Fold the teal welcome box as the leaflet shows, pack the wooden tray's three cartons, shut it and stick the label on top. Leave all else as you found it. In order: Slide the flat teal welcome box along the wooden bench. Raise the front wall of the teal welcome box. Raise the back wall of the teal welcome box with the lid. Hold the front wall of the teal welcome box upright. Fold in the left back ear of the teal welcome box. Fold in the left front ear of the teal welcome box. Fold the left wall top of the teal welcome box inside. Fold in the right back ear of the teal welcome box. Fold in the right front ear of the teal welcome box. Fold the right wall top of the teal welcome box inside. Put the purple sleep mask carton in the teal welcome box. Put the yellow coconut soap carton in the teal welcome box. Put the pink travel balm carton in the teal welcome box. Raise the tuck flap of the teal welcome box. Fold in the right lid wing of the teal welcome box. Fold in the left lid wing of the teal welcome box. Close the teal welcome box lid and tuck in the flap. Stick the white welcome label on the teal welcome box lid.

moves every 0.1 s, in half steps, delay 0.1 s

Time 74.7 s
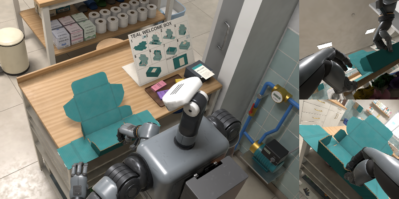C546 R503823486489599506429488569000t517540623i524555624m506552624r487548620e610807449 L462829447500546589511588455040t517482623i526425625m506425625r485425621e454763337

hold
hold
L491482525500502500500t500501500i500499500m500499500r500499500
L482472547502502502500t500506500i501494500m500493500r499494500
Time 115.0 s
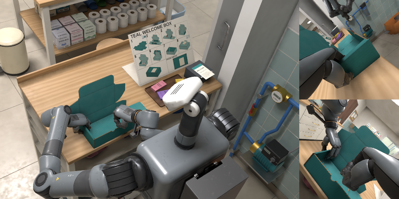C546 R495805500475593527423464553000t535549587i522533617m506544575r487540567e609801476 L452830502511599513418517445003t518457620i525438624m506438624r486438620e441774400

R459512465519508524500t494495495i501513507 Lt502493497i500509497m500502499r500501500
R451516462519510524500t494494495e476516467 Lt502495499i500508498m500501500
R443518459519510522500i501515508 Lt502496499i500507498
R432520458519508520500i501514507 Lt502497499i500506498
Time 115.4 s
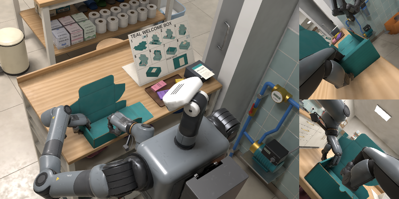C546 R486807493464584541434446552000t535547586i522532616m506544575r487540567e606805468 L453830502511599513418517445004t518459621i525438624m506438624r486438621e441774400

R425524461516506518500t495493496 Lt501497499m500501500
R436520470512504515500t495493495i501515507 Li500505498r500501500
R466510486505502507500i501515507
R492502499t495493495i501516508 Li500505499
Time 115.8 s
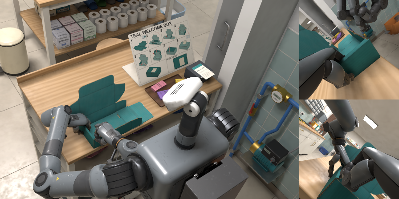C546 R471811485456573552445432548000t535546586i522531615m506544575r487540567e594807463 L452830502511599513418517445005t518459621i525438624m506437625r486438621e441774400

R502500502t495493495i501516508 Lt501497500
Rt498498497i501506503 Li500505499
Rt498500498i500502501 L498502498500502500500
R500502500i500500501 Li500505499
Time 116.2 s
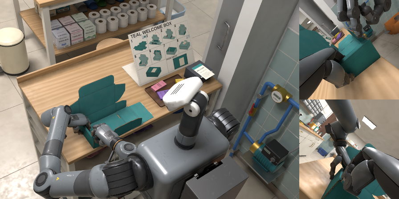C546 R470811485455572552445431548000t530541581i523547623m506544575r487540567e593807463 L453830502511599513418517445006t518460622i525438625m506438625r486438621e441774400

R500510504t498501499i500498499
R503520506500502500500t498501499i500499500 Lt500496499
R500524504t498502499i500501500
R500520502t498502499
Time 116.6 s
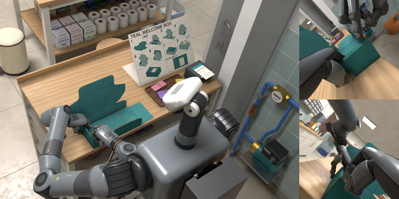C546 R471813486456572553446431548000t528541581i523546623m506544575r487540567e593807463 L452830502511599513418517446006t519460622i525438625m506438625r486438621e441774400

R500516500t497502499
R500520500i500504501 L500504500
R498524502i500498500
R499528504t499501500i500495499
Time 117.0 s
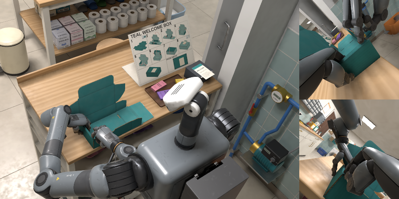C546 R471816485455572553446431548000t525543581i524551625m506544575r487540567e594807463 L452830502511599513418517446006t518460622i525438625m506438625r486438621e441774400

R497530504i499493498
R497530506i499491497
R497530508i499490496
R497532508i499488496
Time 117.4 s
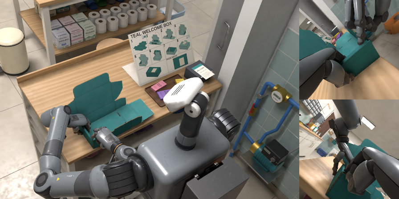C546 R471817485454571553447430548000t524544581i524554626m506544575r487540567e594807463 L452830501511599513418516445006t518460622i525438625m506438625r486439621e441774400

R497536508i499487495
R497538510i499485495
Ri499483494 Lt500495498i500505498m500503499r500501500
Ri498481493 Li500505499
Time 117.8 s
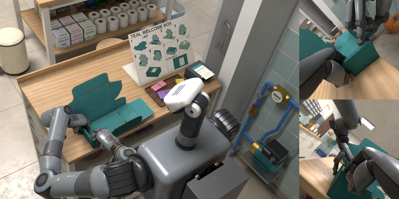C546 R471817484453570553448429547000t524544581i524557627m506544575r487540567e594807464 L452830501511599513418516445006t517461622i525438625m506438625r486439621e441774400

hold
Ri498481493 Lt501494498r500501500
R497532510i498479492 Lt502494498
R497510510i498479492e495500505
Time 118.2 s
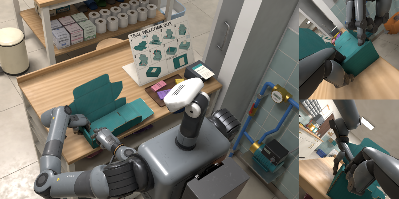C546 R471818484453570553448429547000t524544581i524556626m506544575r487540567e594807464 L452830501511599513418516445006t516461622i525439625m506439624r486439621e441774400

R499484508i498481493e494500503 Lt502495499i500503499m500501500r500501499
R509460507495498491500i498480492 Lt500498500i500501500r500501500
R525444509491494491500i499485493 Lt499501500i500499500m500499500r500499500
R551452524483488492500i500496498 Lt499502500i500499500r500499500
